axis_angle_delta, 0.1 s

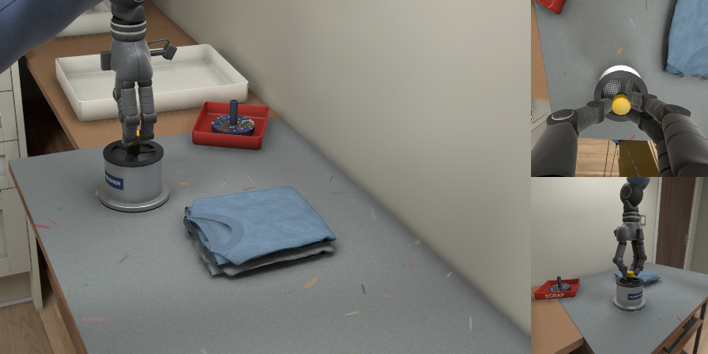R 656 -128 134, 0 0 -100, -40 -92 0, 22, tips 0 -22 176, 15 22 178, -15 22 177. Camera -199 -1181 776, 67 57 -48, 67 -74 5

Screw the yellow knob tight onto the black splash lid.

position: 0.1 -0.1 -0.1; rotation: 0.01 0.00 -1.00 24.5; gripper: 0.7; thumb: 0.0 1.0 -0.4; index: 0.0 -0.8 -0.2; middle: 0.0 -0.6 -0.2
